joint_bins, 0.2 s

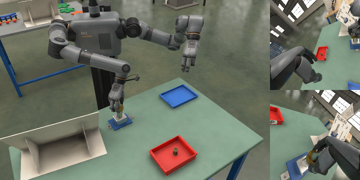R joints 97 13 -93 85 -114 90 -54, 459 112 126, 1 0 -100, 86 -52 0, 45, tips 15 14 123, 26 75 124, 6 75 124, -14 43 56. L joints -7 62 45 121 85 -98 -7, 422 477 344, 1 1 -100, -94 34 0, 44, tips 17 -16 124, 26 -77 125, 6 -77 124, -13 -40 67. Torso joints 700. Base. Camera 1374 170 960, -78 3 -62, 6 100 -3

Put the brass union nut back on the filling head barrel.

120 105 135 82 151 163 176 79 128 128 128 128 128 128 128 128 128 128 128 128 128 128 128 128 128 128 128 118 128 128 128 128 128 128 128 128 128 128 128 128 128 128 128 128
